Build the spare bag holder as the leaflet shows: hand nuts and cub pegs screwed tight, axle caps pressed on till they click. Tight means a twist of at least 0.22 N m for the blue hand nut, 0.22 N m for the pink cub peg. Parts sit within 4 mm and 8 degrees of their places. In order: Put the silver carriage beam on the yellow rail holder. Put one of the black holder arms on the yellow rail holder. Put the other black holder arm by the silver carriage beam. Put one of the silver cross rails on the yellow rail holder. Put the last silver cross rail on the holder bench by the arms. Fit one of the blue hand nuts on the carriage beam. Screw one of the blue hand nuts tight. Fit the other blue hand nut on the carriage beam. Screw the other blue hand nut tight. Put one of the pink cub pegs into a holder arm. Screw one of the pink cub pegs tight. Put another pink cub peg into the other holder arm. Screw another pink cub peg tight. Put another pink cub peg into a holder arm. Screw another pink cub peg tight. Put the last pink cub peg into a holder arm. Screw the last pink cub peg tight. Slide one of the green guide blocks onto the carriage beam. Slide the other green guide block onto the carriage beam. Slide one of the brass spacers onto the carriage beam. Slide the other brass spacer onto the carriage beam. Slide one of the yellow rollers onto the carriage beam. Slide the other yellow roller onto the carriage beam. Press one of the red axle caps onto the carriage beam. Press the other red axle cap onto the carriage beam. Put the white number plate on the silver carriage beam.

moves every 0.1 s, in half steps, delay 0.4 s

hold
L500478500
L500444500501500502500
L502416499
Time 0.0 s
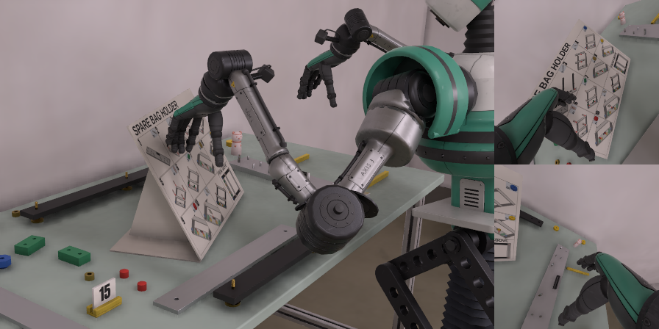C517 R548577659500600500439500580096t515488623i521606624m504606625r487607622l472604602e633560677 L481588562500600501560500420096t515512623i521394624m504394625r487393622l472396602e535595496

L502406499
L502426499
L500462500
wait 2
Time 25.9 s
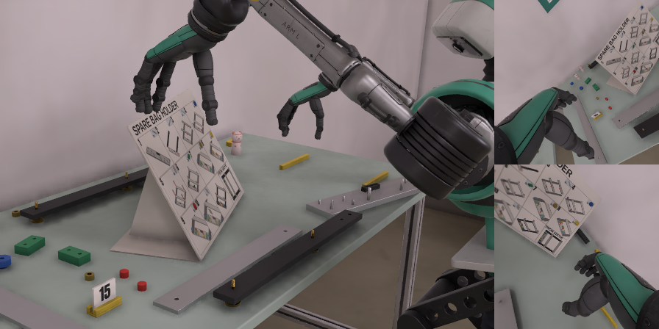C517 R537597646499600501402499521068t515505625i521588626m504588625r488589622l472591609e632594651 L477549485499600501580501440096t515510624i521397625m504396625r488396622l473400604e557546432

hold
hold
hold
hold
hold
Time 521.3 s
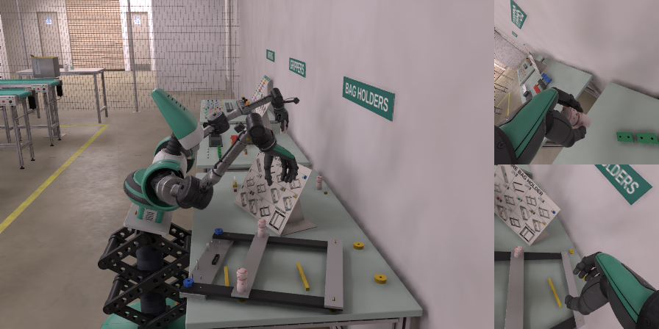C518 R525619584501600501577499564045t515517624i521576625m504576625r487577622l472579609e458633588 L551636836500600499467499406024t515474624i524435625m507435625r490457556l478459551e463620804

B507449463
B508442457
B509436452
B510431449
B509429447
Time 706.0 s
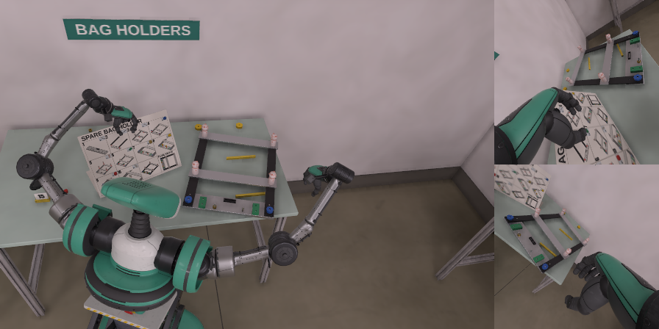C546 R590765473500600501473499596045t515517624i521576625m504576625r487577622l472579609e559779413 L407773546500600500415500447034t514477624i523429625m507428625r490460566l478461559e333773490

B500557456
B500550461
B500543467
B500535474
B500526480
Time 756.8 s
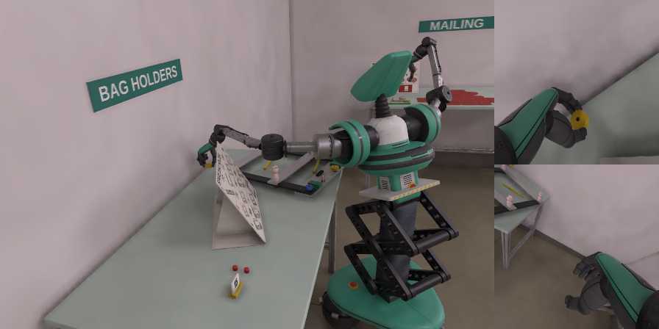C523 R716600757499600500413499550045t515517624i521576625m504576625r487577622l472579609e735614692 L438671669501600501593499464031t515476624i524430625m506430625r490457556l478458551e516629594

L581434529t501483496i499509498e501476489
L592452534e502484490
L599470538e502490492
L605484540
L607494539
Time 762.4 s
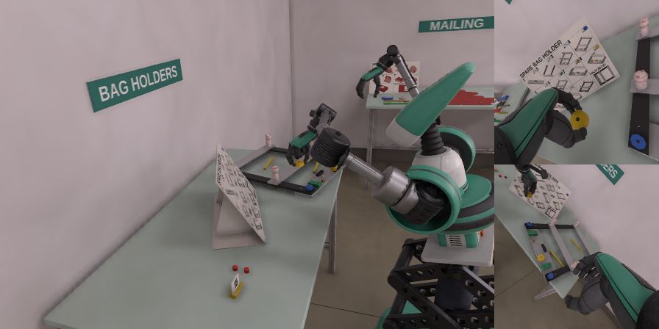C523 R638600670499600500400499500045t515517624i521576625m504576625r487577622l472579609e687614625 L544641573502600500599499514031t515476624i524430625m506430625r490457556l478458551e555595492

hold
hold
hold
L502500503
L513506515500508500500
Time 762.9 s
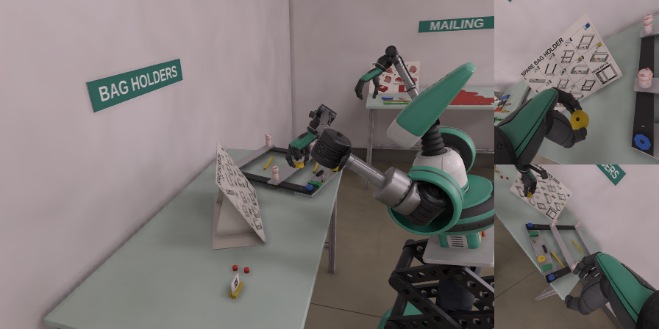C523 R638600671499600500400499500045t515517624i521576625m504576625r487577622l472579609e687614625 L544641573502600499599498514031t515476624i524430625m506430625r490457556l478458551e555595492

L526514533500516500500
L539524553500526500500
L548530566500532500500
L555532572500536500500e522512546
L556532573500536500500e525514546
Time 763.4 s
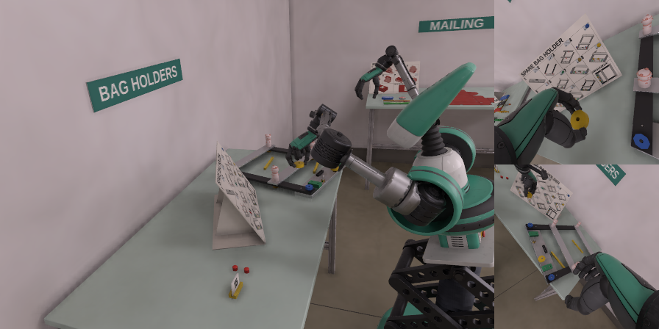C523 R638600671499600500400499500045t515517624i521576625m504576625r487577622l472579609e687614625 L545642574502600499599498513031t515476624i524430625m506430625r490457556l478458551e555596493

L557532572500536500500e525516543
L556534573502536499500e521532548
Re500500500 L555534572502536499500e514554549
L555538572502536499500e515560546
L553538570503534501500e525548546
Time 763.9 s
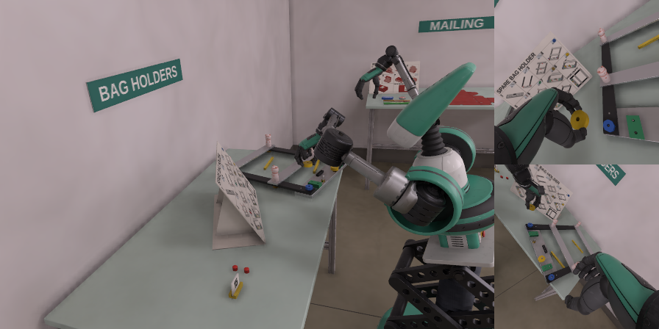C523 R638600671499600500400499500045t515517624i521576625m504576625r487577622l472579609e687614625 L559650592502600498598498482031t515476624i524430625m506430625r490457556l478458551e561600506

L552542568501534502500e532538543
L545548559501530502500e529540538
L535556547502524499500e518546526
L520552525e507544517
L507544510503504501500e499530506
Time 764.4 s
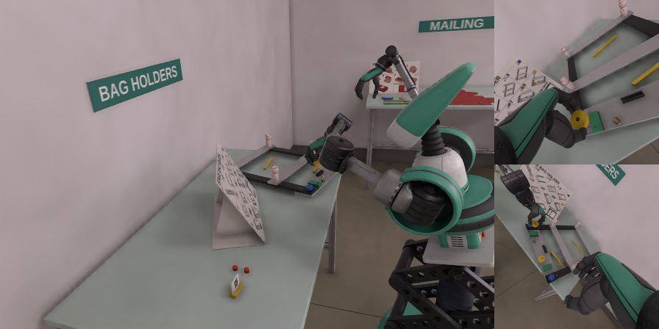C523 R638600671499600500400499500045t515517624i521576625m504576625r487577622l472579609e687614625 L572658609503600498590497456031t515476624i524430625m506430625r490457556l478458551e565610516

L500528500
L499516498
L499508498
Lt502484496
hold
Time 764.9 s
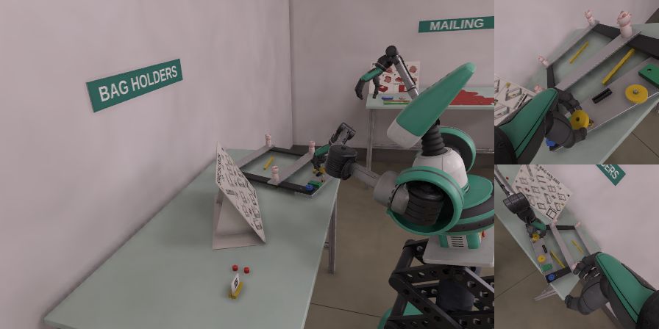C523 R638600671499600500400499500045t515517624i521576625m504576625r487577622l472579609e687614625 L580670618503600499581497441031t515476624i524430625m506430625r490457556l478458551e570620522

hold
hold
hold
hold
L501498497
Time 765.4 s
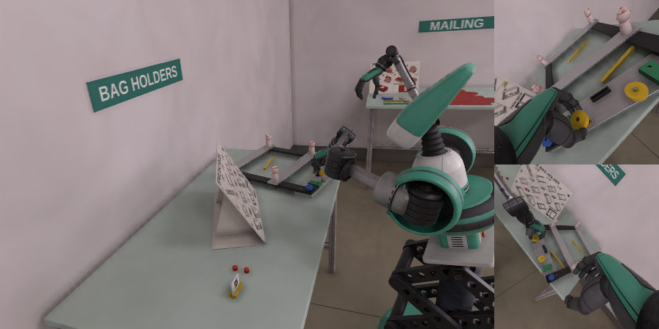C523 R638600671499600500400499500045t515517624i521576625m504576625r487577622l472579609e687614625 L579673618503600499581498441031t515477624i524430625m506430625r490457556l478458551e569621522

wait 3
L500502500503500501500
L498506501506500501500e491514494
L497508499e492520496
L499508498e494520499
L500506500
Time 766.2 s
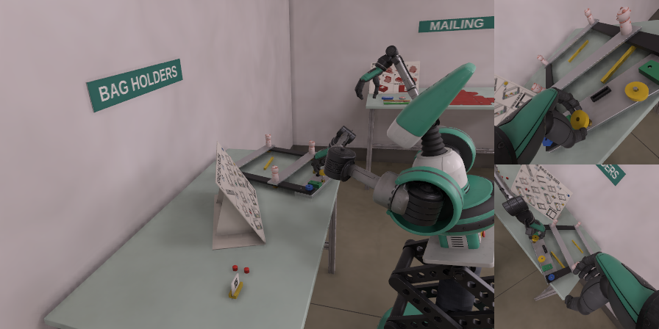C523 R638600671499600500400499500045t515517624i521576625m504576625r487577622l472579609e687614625 L579673618503600500581498441031t515477624i524430625m506430625r490457556l478458551e569621522

L502508499
L500504500
L499506498
L500504500
L500502500
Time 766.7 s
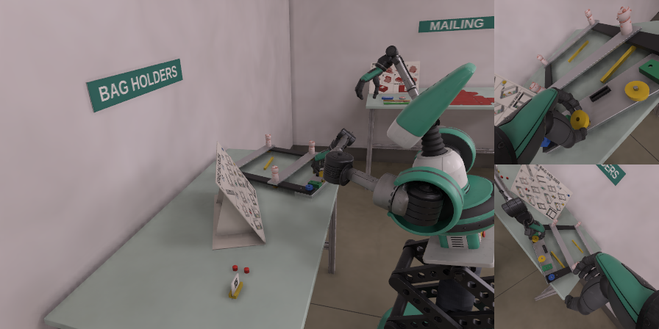C523 R638600671499600500400499500045t515517624i521576625m504576625r487577622l472579609e687614625 L579675618502600502581499441031t515477624i524430625m506430625r490457556l478458551e568625521

hold
hold
hold
L502508499
L500516500
L500522500
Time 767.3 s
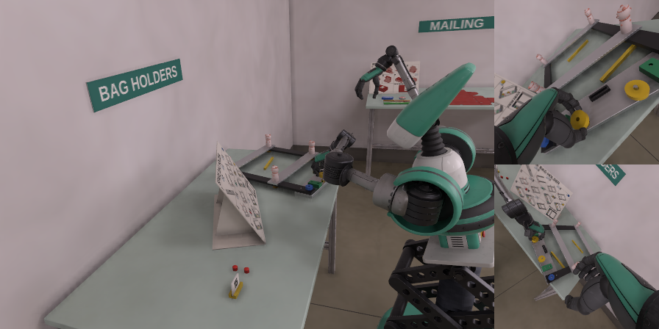C523 R638600671499600500400499500045t515517624i521576625m504576625r487577622l472579609e687614625 L579676618502600502581499441031t515477624i524430625m506430625r490457556l478458551e568625521

L500520500
L502514499
L502506499
hold
L500502500t501484496i499510497
hold
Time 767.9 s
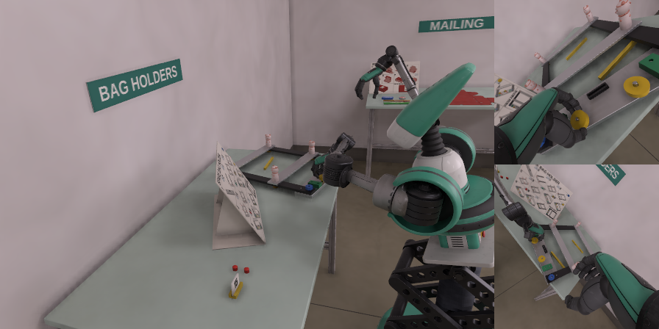C523 R638600671499600500400499500045t515517624i521576625m504576625r487577622l472579609e687614625 L579680618502600502581499442031t515477624i524430625m506430625r490457556l478458551e567628521

hold
Lt501482496m499508498
L500502500497500499500t501491498i499505499m500504499
L500502500494500499500t501500500i500500501m501500500
L500502500494500499500t500501500i500499500m500499500
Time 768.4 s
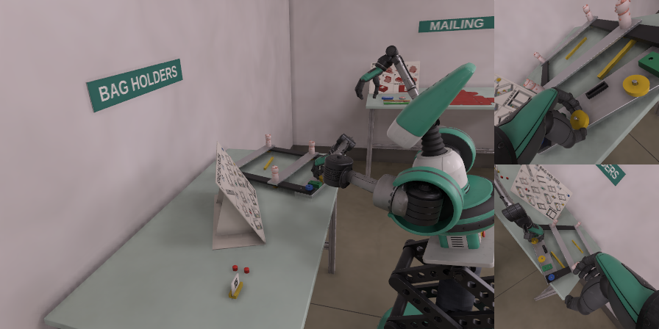C523 R638600671499600500400499500045t515517624i521576625m504576625r487577622l472579609e687614625 L579680618502600502581499442031t515477624i524431625m506430625r490457556l478458551e568628522

L500500500t500501500i500499500m500498500
L500492500t500502500i500498500m500498500
L500478500t500503500i500497500m500497500
L500456500t500508500i500492500m500492500r500502503l500501503
L500434500i500492500m500492500r500501503
